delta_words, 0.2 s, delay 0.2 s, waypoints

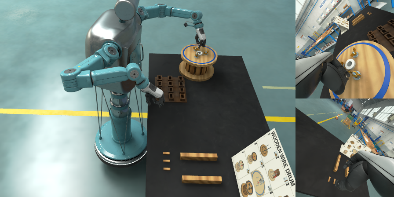R 60 994 988, 0 100 0, 96 0 -28, 26, tips 15 18 124, 15 75 125, 6 43 74. L 400 1132 1716, 0 100 0, -47 0 88, 0, tips 21 -44 80, 18 -46 124, 6 -43 74. Base. Camera 2157, 2 69 72, 100 -2 0

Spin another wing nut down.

R down 1 tipaway 0 close 1t501500500i500500500m500500499 L left 27 near 20 tipaway 0t500499500i498492502m500500500 B500500500
